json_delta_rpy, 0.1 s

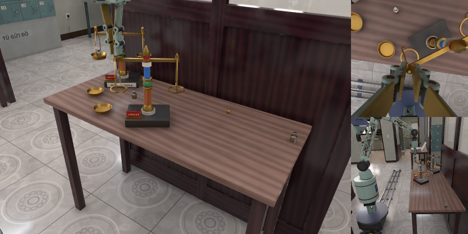R 727 -13 1064, 0 0 -100, -15 -99 0, 13. Base. Camera -106 -638 1365, 79 35 -50, 42 -91 2

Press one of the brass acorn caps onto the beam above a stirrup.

{"arm": {"grip": 0.05}}
